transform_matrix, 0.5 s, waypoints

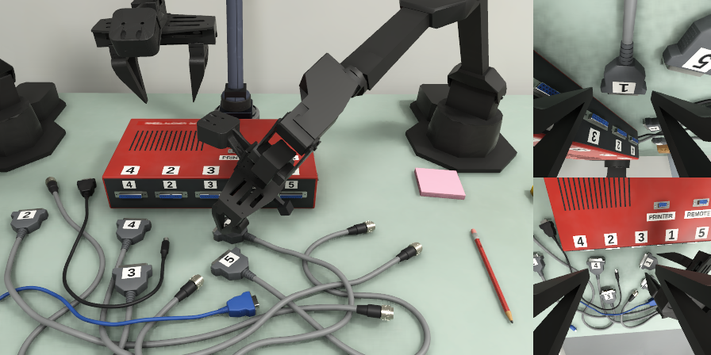R 273 -78 214, -4 3 -100, 1 100 3, 66. L 330 9 39, -25 -43 -87, 87 -50 0, 58. Camera 833 50 480, -81 2 -59, 1 100 1
right matrix: -0.999 0.006 -0.036 0.273 0.005 0.999 0.034 -0.078 0.036 0.034 -0.999 0.214; gripper: 0.066
left matrix: 0.432 0.867 -0.247 0.330 0.753 -0.498 -0.430 0.009 -0.496 -0.001 -0.868 0.039; gripper: 0.058

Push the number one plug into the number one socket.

right matrix: -0.999 0.006 -0.036 0.273 0.005 0.999 0.035 -0.078 0.036 0.035 -0.999 0.214
left matrix: 0.432 0.868 -0.244 0.327 0.754 -0.496 -0.432 0.007 -0.496 0.003 -0.868 0.019
